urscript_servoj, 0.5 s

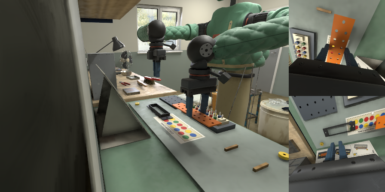R joints 88 15 -92 82 -92 87 -101, 844 99 1071, 0 0 -100, 20 98 0, 13. L joints 84 50 -95 83 -94 79 112, 890 393 978, 1 0 -100, 98 -20 0, 49. Torso joints 784. Base. Camera 1299 707 1193, -50 -81 -30, -84 54 -3
servoj([1.5360, 0.2676, -1.6043, 1.4381, -1.6083, 1.5182, -1.7679]) # right
rq_move(226) # right
servoj([1.4601, 0.8653, -1.6580, 1.4453, -1.6342, 1.3802, 1.9591]) # left
rq_move(141) # left
set_torso([0.784])
set_base([0.000, 0.000, 0.0000])

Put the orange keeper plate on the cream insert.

servoj([1.5337, 0.2673, -1.6054, 1.4352, -1.6096, 1.5162, -1.7702]) # right
servoj([1.4587, 0.9883, -1.6881, 1.7876, -1.6829, 1.3732, 2.1827]) # left
rq_move(164) # left
set_torso([0.785])
set_base([0.000, 0.000, 0.0003])
